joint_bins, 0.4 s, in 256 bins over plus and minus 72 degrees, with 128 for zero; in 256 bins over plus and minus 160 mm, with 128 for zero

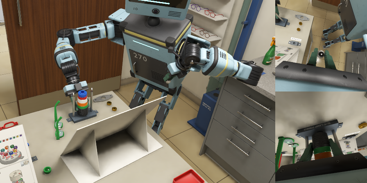R joints 102 40 -87 94 -84 44 -22, 583 -78 57, 24 66 -71, -93 37 2, 52. L joints 138 75 -90 128 135 -85 126, 316 236 242, -20 -49 -85, -93 36 1, 23. Torso joints 420. Base. Camera 1400 677 888, -74 -41 -54, -55 83 12

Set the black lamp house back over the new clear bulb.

127 128 128 127 128 127 127 84 128 128 128 128 128 128 128 32 128 128 128 128
